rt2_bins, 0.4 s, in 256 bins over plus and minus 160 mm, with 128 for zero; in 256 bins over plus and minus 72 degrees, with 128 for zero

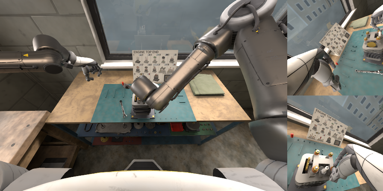R 494 -29 217, 7 3 -100, 87 -49 5, 0, tips 18 39 122, 20 60 122, 7 49 68, -11 47 60. L 580 288 296, 0 0 -100, -81 58 0, 13, tips 16 -30 123, 18 -72 124, 7 -47 80, -11 -44 71. Base. Head 0 50. Camera 131 3 668, 64 0 -77, 0 -100 0

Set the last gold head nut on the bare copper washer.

0 127 128 128 128 128 121 255 127 121 130 127 134 130 128 127 133 128 126 132 128 128 128 128 128 128 223 128 128 128 128 128 128 128 128 128 128 128 128 128 128 128 128 128
